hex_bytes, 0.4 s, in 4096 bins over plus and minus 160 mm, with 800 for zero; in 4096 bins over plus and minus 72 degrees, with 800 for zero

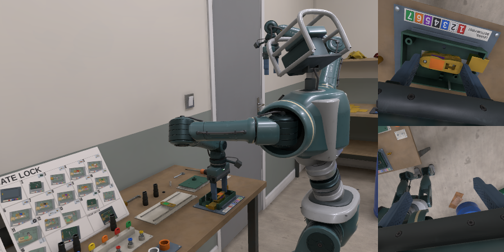R 399 91 1604, 0 100 0, 58 0 82, 110. L 97 557 1255, 1 100 1, -57 1 -82, 73. Base. Camera 595, -1 21 98, 100 5 0

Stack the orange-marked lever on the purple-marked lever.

8008008008008008000008057FC825800800800606800800800
